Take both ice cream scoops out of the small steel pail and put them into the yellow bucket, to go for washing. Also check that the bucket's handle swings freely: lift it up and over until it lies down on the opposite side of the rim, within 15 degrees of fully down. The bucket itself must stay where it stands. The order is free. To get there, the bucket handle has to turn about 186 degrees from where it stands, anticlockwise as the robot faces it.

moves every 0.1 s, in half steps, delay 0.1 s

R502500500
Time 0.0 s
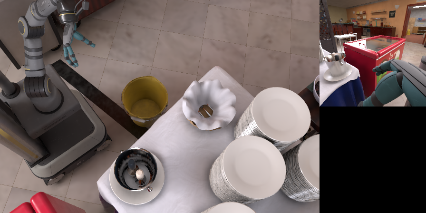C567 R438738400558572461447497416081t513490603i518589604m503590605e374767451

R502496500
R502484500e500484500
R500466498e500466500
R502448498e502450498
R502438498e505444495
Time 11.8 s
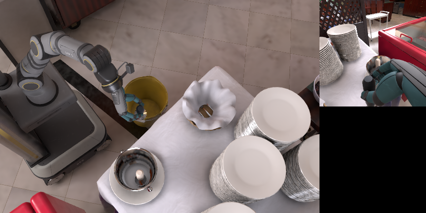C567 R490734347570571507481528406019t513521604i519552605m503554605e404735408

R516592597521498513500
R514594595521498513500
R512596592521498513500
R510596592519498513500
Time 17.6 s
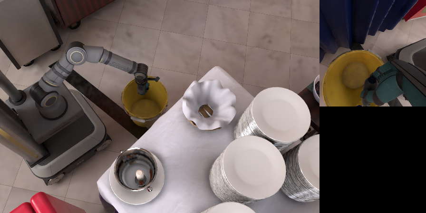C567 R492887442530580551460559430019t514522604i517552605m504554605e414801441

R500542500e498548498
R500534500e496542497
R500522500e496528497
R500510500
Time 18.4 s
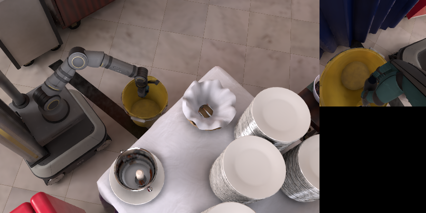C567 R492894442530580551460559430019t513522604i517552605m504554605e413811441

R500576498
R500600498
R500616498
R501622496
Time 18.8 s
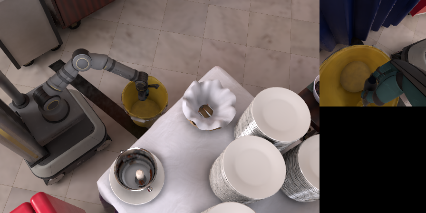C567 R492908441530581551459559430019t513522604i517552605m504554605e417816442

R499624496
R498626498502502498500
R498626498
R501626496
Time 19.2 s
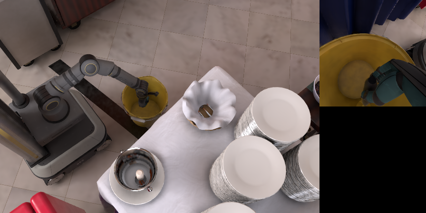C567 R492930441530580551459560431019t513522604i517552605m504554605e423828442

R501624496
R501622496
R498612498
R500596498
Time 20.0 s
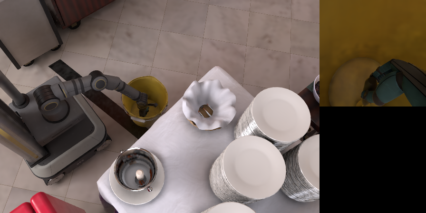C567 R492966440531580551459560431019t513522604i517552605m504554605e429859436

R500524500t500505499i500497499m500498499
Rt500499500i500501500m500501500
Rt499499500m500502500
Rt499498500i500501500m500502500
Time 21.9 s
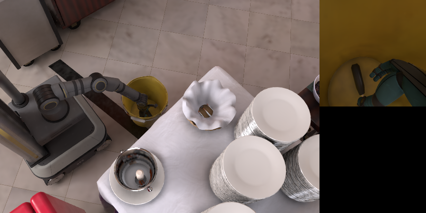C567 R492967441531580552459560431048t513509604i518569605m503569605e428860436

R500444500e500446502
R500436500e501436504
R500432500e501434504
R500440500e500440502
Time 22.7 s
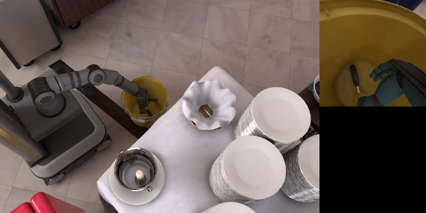C567 R492947440531580551459560431048t513509604i518569605m503569605e428841436

R500446500e500448498
R500444500e500446498
R500444500e500446498
R500442500e500442500
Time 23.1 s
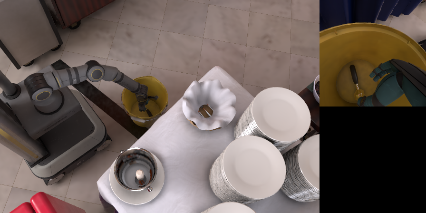C567 R492937440531580551459560431048t513509604i518569605m503569605e428831436

R500442500e500442500
R500442500e500444500
R500442500e500444500
R500444500e500446500
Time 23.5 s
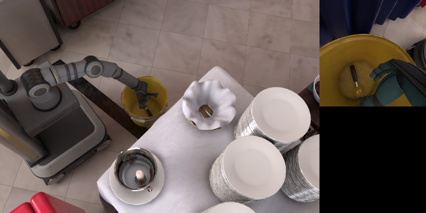C567 R492927440531580551459560431048t513509604i518569605m503569605e428821436

R500444500e500446498
R500444500e500446500
R500444500e500444500
R500446500e500446500
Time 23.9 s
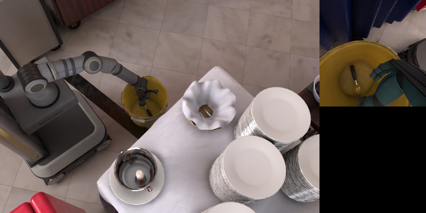C567 R492917441531580551459560431048t513509604i518569605m503569605e428811436

R500446500e500448500
R500450500e500452498
R500458500e499460494
R500468500e501470494
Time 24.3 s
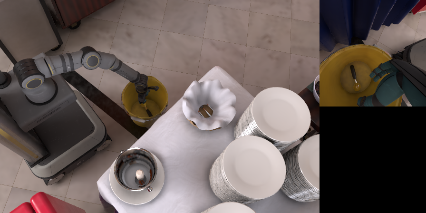C567 R492908441531580551459560431048t513509604i518569605m503569605e428802436

R500480498
hold
hold
R500496500
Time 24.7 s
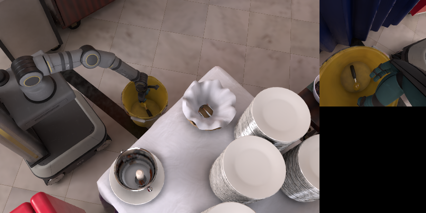C567 R492905440531580551459560431048t513509604i518569605m503569605e428798435

hold
hold
hold
R501478492498500500500
R502452484498500498500
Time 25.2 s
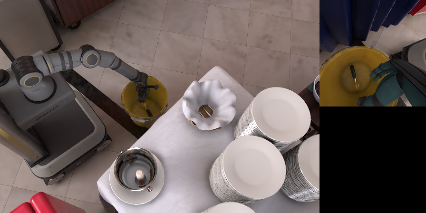C567 R492905440531580551459560431048t513509604i518569605m503569605e428798436

R504418472497500496500
R502394466497500494500
R503378460495500493500
R504372456495502493500
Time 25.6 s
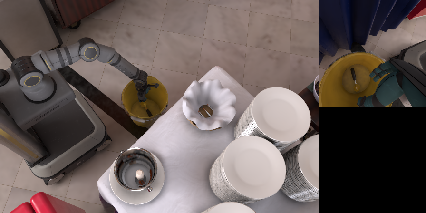C567 R492893436533580550461560430048t513509604i518569605m503569605e429785438

R504370454495502493500
R504370454495500493500
R504370454495500493500
R504370454495500493500
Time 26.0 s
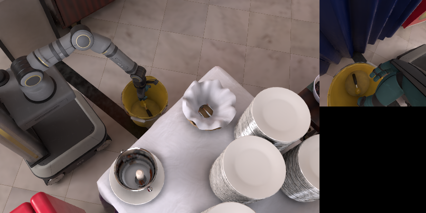C567 R493870428538579548463560429048t513509604i518569605m503569605e426765439

R504370452495502493500
R504370454495500493500
R504370454495500493500
R502370452493500493500
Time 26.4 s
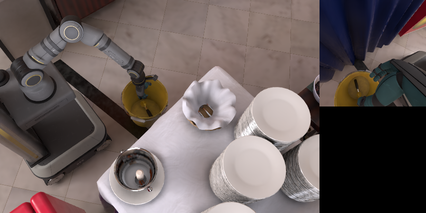C567 R494847420541579545466560427048t513509604i518569605m504569605e419750437

R503372450493502493500
R503372450493502493500
R503374450493502491500
R501374450493500491500e460456483
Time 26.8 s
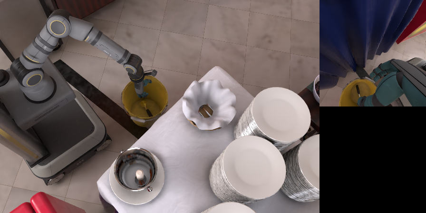C567 R494822410546579541468558425048t513509604i518569605m504569605e410737433

R499374447493500491500e464460481
R499374445493500493500
R497376443493502493500
R498378441491502491500
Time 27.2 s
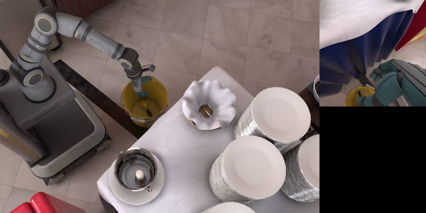C567 R494802402550578538471557423048t513509604i518569605m504569605e405731430

R496380439491502491500
R496380437489500491500
R495382433489500491500
R493384429487502488500
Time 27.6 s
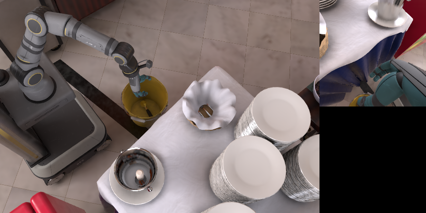C567 R494780391554577534473554420048t513509604i518569605m504569605e400727426

R492388422487502488500
R491394416485502488500
R488404408483502488500
R483416399480502485500
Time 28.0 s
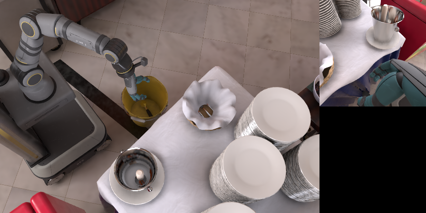C567 R492758375560575527477549416048t513509604i518569605m504569605e398724419

R478436388478502485500
R475458380474502484500
R472480373472502484500
R469492371472504484500
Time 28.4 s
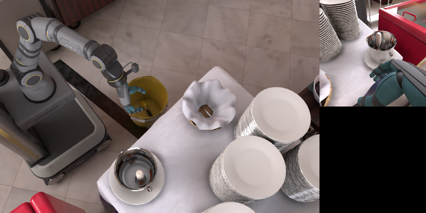C567 R488748355567572516480539410048t513509604i518569605m504569605e396722414

R464498372470504486500
R460500374469504488500
R454502375467504490500
R450502374467504492500
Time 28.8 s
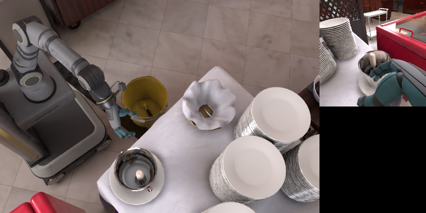C567 R483747335573569504481525405048t513509604i518569605m504569605e394721411

R449502380469504492500
R450502389471502494500
R457502410474502495500
R466500433480502497500
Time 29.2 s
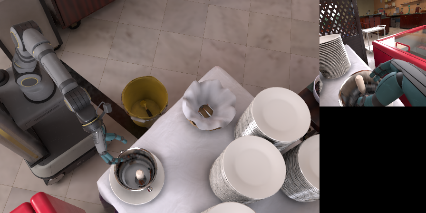C567 R473747311576564489480506402048t513509604i518569605m504569605e393721404

R482500465488502498500
R492500485
hold
hold
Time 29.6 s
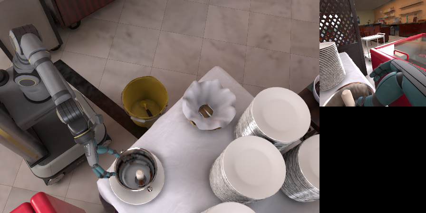C567 R469747304576562484479500402048t513509604i518569605m504569605e393721403

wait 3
R502500502
R504500503
hold
hold
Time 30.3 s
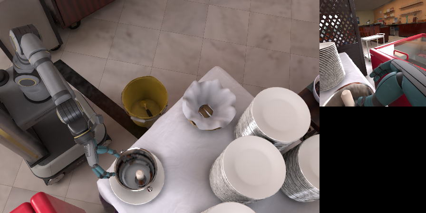C567 R469747304576562483479500402048t513509604i518569605m504569605e393721403

hold
R514510500
R527526495
R545544492
R556554489
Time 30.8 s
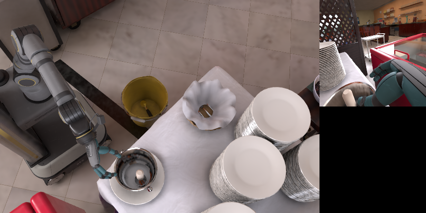C567 R472750304576562483479500402048t513509604i518569605m504569605e397723402

R558556489
R554550489500500498500
R545542492
R539534493
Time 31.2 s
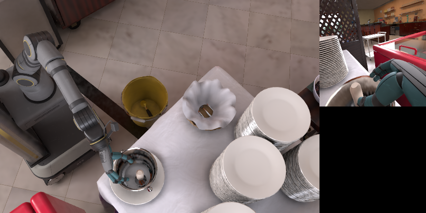C567 R481758302576562484479500402048t513509604i518569605m504569605e404726400

R535528495
R531524494
R521516497
R510508499
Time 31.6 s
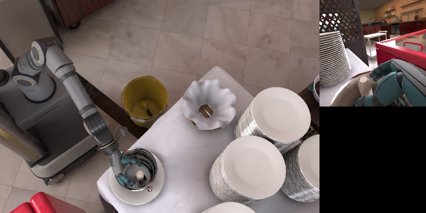C567 R487764300577562484479500402048t513509604i518569605m504569605e410730398

hold
Rt500504500i500497500m500497500
Rt500506500i500495500m500495500
Ri500495500m500495500
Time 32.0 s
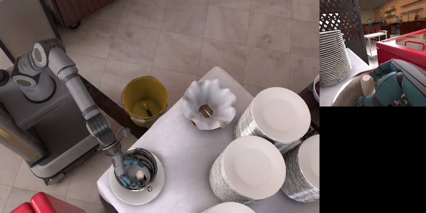C567 R489765300577562484479500402045t513511605i518568605m504568605e411731397

Rt500505500i500495500m500495500
Rt500504500i500495500m500495500
Rt500504500i500495500m500495500
Rt499504500i500495500m500495500
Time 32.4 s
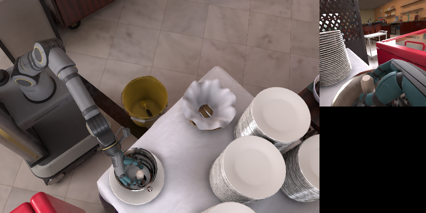C567 R489765300577562484479500402032t513517605i518561605m504561605e411731397

Rt499504500i500495500m500495500
Rt500504500i500495500m500495500
Rt500505500i500495500m500495500
Rt500500499i501500500m500495500
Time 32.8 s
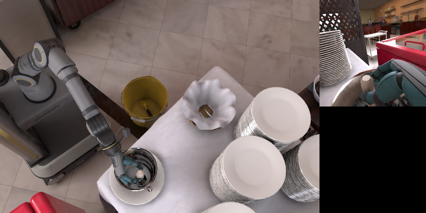C567 R489765300577562484479500402023t513520605i518556606m504555605e411731397

Rt500505499i500498499m500499499
Rt501513497i500493498m500498498
Rt502520495i499489497m500496498
Rt502519494i499488496m500494498
Rt502519494i499487496m500493498
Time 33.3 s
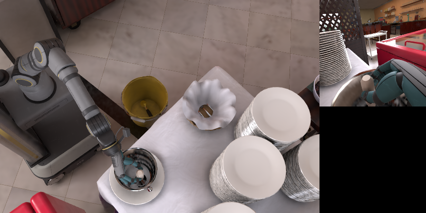C567 R489765300577562484479500402020t513522604i518555605m503555605e411731397

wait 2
R500478502
R495456505500498502500
R493424509
R488402513
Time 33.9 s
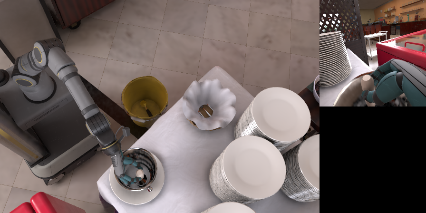C567 R488762300577562484479500402020t512522604i517555605m503555605e410731397

R486382514
R484372516
R485368518
R487370522502502498500
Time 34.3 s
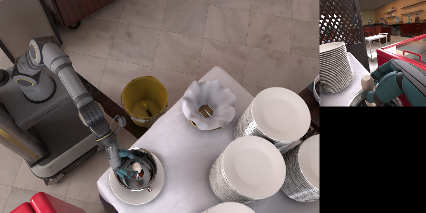C567 R486743302576562484480500402020t513522604i517555605m503555605e407729398

R494388548511508495500
R500414575519514492500
R511454602528520490500
R517492613534524488500
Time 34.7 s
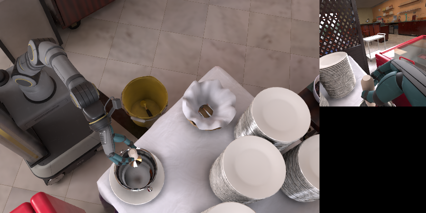C567 R484723310577562484476506403020t512522604i517555605m503555605e406728397

R519528617536526489500
R517550617538526491500e491494571
R513568615535524493500
R509580612535524495500
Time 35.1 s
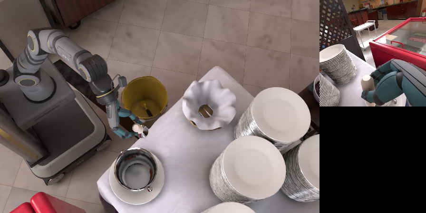C567 R487724329579559485463527411020t512522604i517555605m503555605e405726407

R508588608533522496500
R507590604531520498500
R505592600530520500500
R505592598528520502500
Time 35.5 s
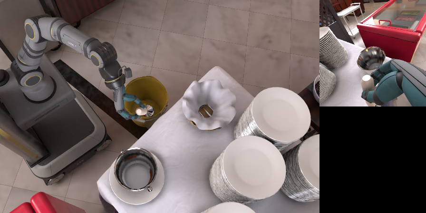C567 R489741351579559486452547426020t512522604i517555605m503555605e400726421

R503594597528518502500
R504594595528518502500
R502596595528518504500
R502596593526518505500
